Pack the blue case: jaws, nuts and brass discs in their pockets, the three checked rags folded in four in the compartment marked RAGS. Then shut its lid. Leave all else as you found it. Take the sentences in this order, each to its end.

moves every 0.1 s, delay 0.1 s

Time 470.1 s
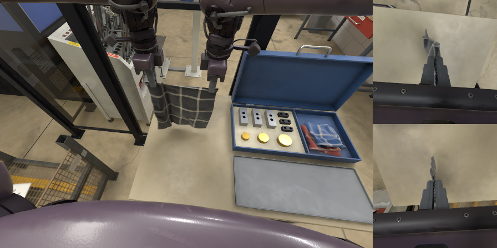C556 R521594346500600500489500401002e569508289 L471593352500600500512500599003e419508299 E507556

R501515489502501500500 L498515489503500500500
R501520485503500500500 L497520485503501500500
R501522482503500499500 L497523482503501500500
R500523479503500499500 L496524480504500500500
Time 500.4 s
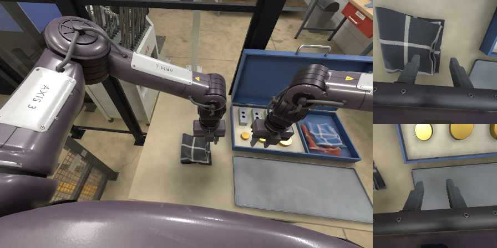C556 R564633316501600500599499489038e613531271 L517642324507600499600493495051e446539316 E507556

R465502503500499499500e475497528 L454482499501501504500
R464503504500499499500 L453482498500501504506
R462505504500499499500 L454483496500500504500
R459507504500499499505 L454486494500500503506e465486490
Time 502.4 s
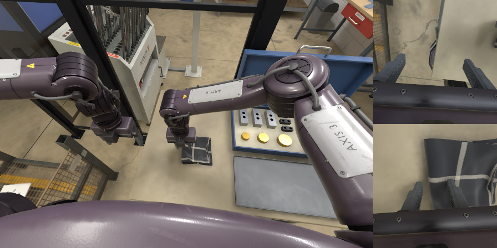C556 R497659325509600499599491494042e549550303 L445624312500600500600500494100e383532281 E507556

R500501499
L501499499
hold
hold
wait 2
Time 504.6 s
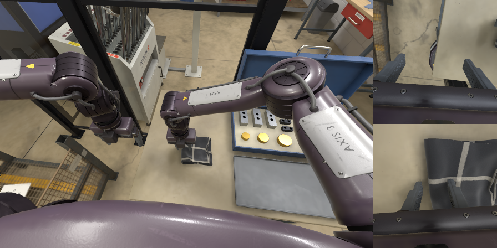C556 R497660325509600499599491494042e549551303 L445623312500600500600500494100e383531281 E507556

hold
R501500498
R501500498500500500505
R501500499
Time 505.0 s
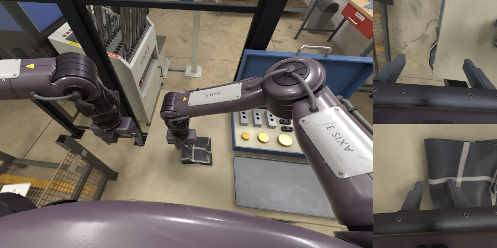C556 R497661325509600500599491494037e549551303 L445623312500600500600500494100e383531281 E507556

R501500499
R501500499500500500495
R502500499
R503500498500500500491
R504500498
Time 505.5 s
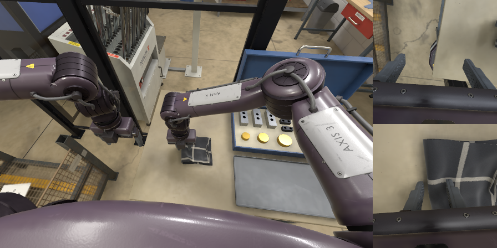C556 R497661325509600499599491494028e550552303 L445623312500600500600500494100e383531281 E507556

R504499499500500500495
R503499499
R503500499500500500495
R504501499
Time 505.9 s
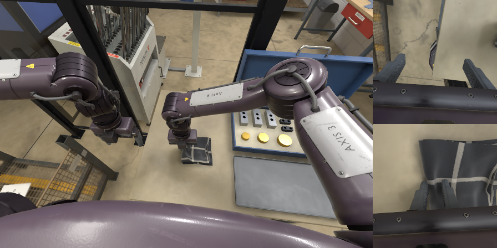C556 R499661325509600499599491494018e550551303 L445623312500600500600500494100e383531281 E507556

R504500499500500500495
R504500498
R504501499500500500496
R504500499
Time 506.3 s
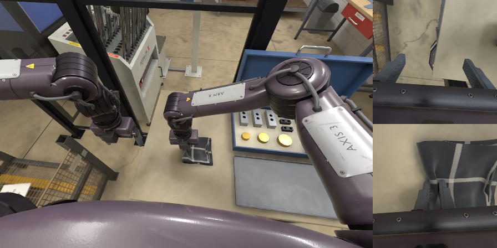C556 R500661325509600499599491494012e552551303 L445623312500600500600500494100e383531281 E507556

R504501499500500500496
R504501499
R504501499500500500495
R504501499500500500495
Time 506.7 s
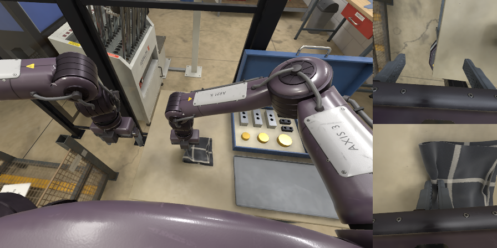C556 R501661325509600499599491494007e553551303 L445623312500600500600500494100e383531281 E507556

R504501498
hold
hold
hold
R502501499
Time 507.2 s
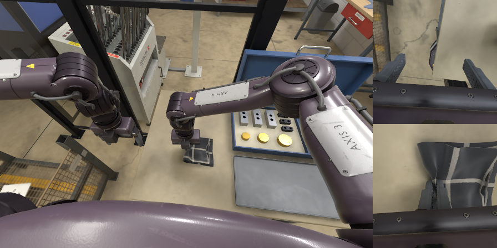C556 R502661325509600499599491494005e553551303 L445623312500600500600500494100e383531281 E507556

R502500499
hold
R501499499
hold
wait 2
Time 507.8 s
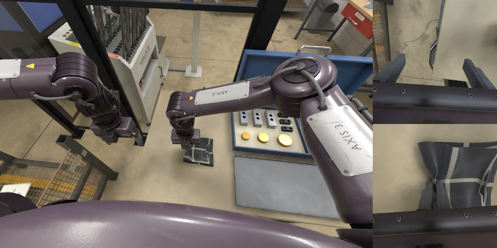C556 R501660325509600499599491494005e553551303 L445623312500600500600500494100e383531281 E507556

R502498499
R505495498
R508490498500501499500
R510486498500501498490
R512483499500501498500
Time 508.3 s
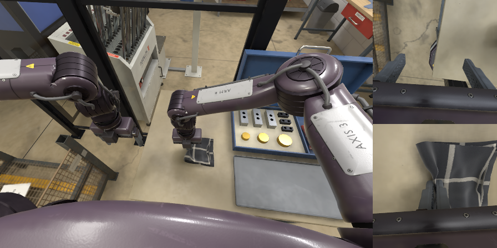C556 R504657324510599499599490493004e556548303 L445623312500600500600500494100e383531281 E507556

R513482498500501498500
R511484498500500498500
R509487498499500498500
R506491498
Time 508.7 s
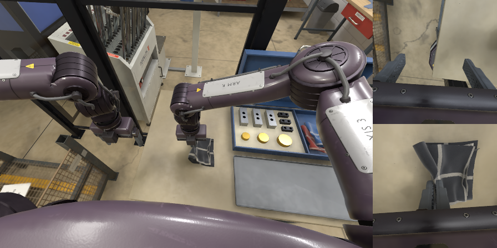C556 R508650324513599499599487492004e559543303 L445623312500600500600500494100e383531281 E507556

R505494499500500499500
hold
hold
hold
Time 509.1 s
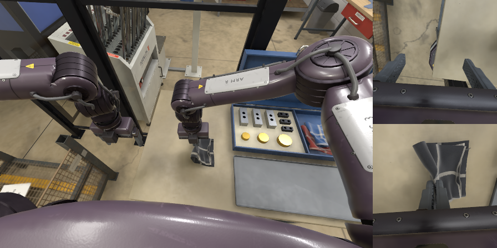C556 R510648324515599498599485492004e560542303 L445623312500600500600500494100e383532281 E507556

hold
R503497499
R506493499
R510488498500501499500
R514484497500501498500
R519479497500501498500e510482496
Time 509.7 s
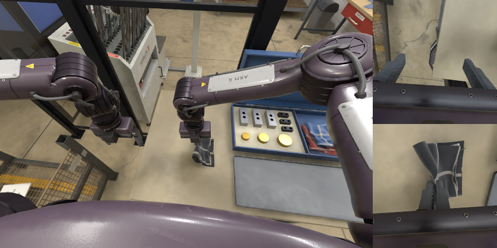C556 R513645324516599498598484491004e563539302 L445623312500600500600500494100e383531281 E507556

R523476497500501498500e509471493
R524473498500501497500
R523471498499501497500
R522471499499501498500e511475490
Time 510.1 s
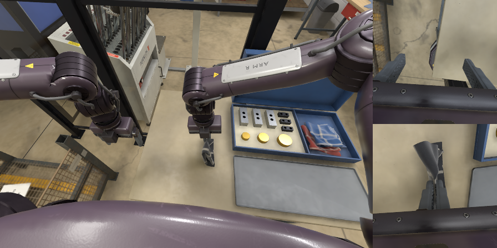C556 R522634323519598498598481490004e569527299 L445623312500600500600500494100e383531281 E507556

R521471500500501499500e509470487
R519473500500501499500
R516477499
R513481500
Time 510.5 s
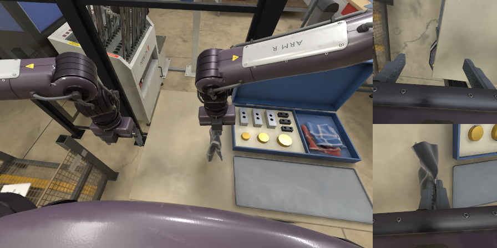C556 R531622324521598498597479489004e574517293 L445623312500600500600500494100e383532281 E507556

R510485500500501499500e502488493
R508490500e497487494
R505493499e497490495
Re498495498
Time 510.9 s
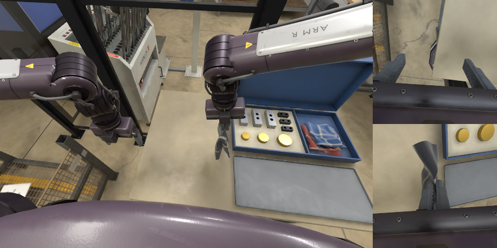C556 R534616324522598497597478488004e575512290 L445623312500600500600500494100e383532281 E507556

hold
hold
hold
hold
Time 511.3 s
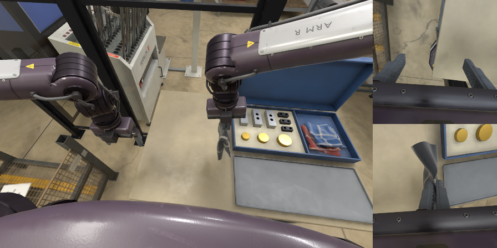C556 R535616324522598497597478488004e575512290 L445624312500600500600500494100e383532281 E507556

R501499499
hold
hold
hold
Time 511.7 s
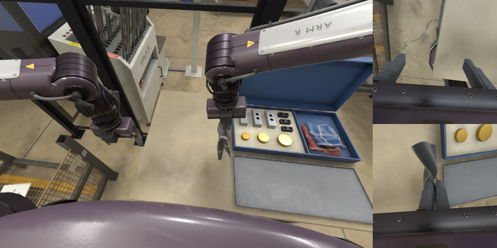C556 R535616324522598497597478488004e575512290 L445624312500600500600500494100e383532281 E507556

hold
hold
hold
hold
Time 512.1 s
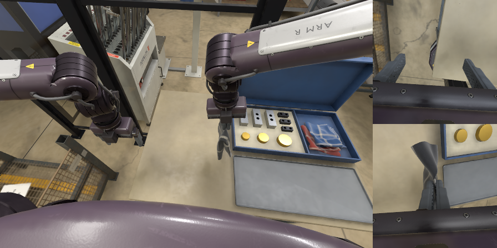C556 R535616324522598497597478488004e575512290 L445624312500600500600500494100e383532281 E507556

B501492501
B504477501
B506463501
B507455500
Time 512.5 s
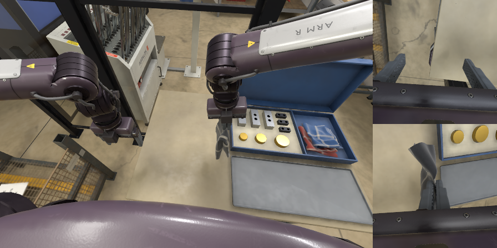C556 R537616324522597497597477488004e579512290 L447624312501600500600499494100e386531282 E507556

B507455500
B506463500
B503478500
hold
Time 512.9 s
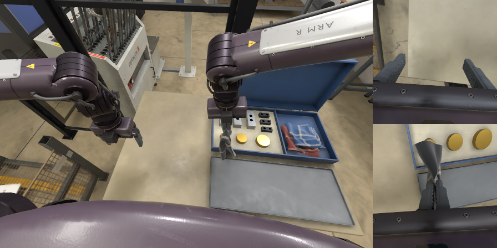C556 R534616324521598497597479488004e571512290 L444623312499600500600501494100e379532281 E507556

hold
hold
hold
hold
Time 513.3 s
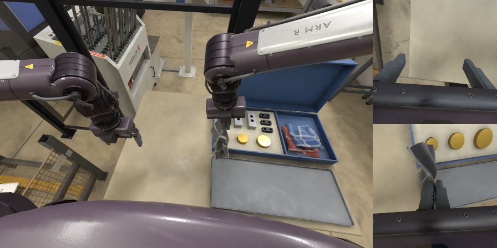C556 R535616324522597497597478488004e576512290 L446624312500600500600500494100e384532281 E507556

hold
hold
hold
hold
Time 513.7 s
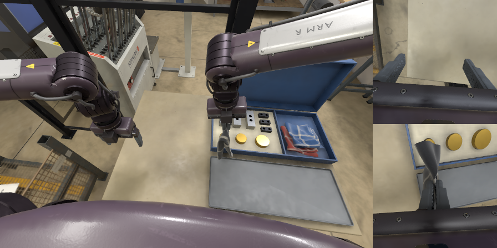C556 R535616324521598497597478488004e574512290 L445623312500600500600500494100e382532281 E507556

hold
hold
hold
hold
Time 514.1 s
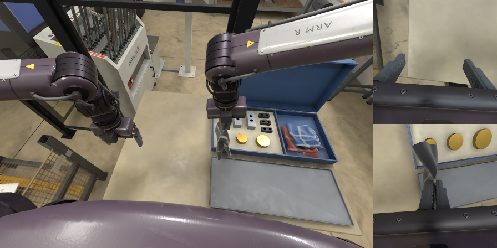C556 R535616324522598497597478488004e575512290 L445624312500600500600500494100e383532281 E507556

hold
hold
hold
hold
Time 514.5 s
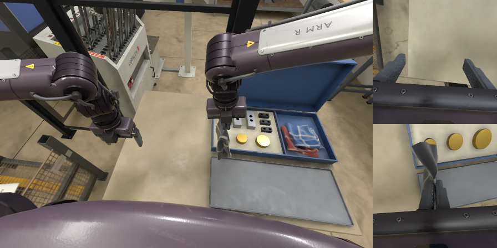C556 R535616324522598497597478488004e575512290 L445624312500600500600500494100e383532281 E507556

hold
hold
hold
hold
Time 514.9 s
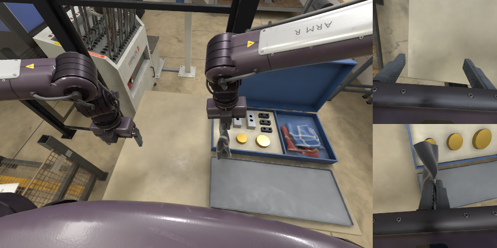C556 R535616324522598497597478488004e575512290 L445624312500600500600500494100e383532281 E507556

hold
hold
hold
hold
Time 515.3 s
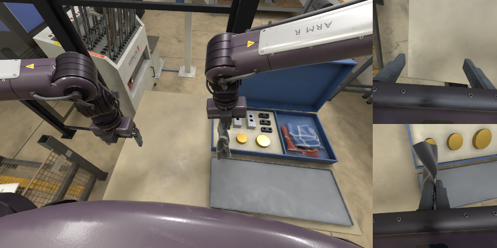C556 R535616324522598497597478488004e575512290 L445624312500600500600500494100e383532281 E507556

hold
hold
hold
hold
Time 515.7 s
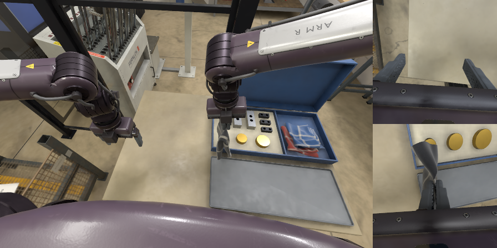C556 R535616324522598497597478488004e575512290 L445624312500600500600500494100e383532281 E507556

R507500499
R514500500
R524499501500500499500
R534499501500500498500
